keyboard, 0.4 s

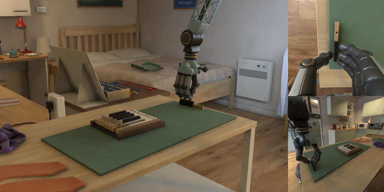R 218 404 1555, -4 100 -4, -72 -6 -69, 16, tips 0 -21 176, 30 19 178, 0 19 178, -30 18 178. Camera 473, 0 26 97, 100 0 0

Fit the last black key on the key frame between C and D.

> d1 f5 s1
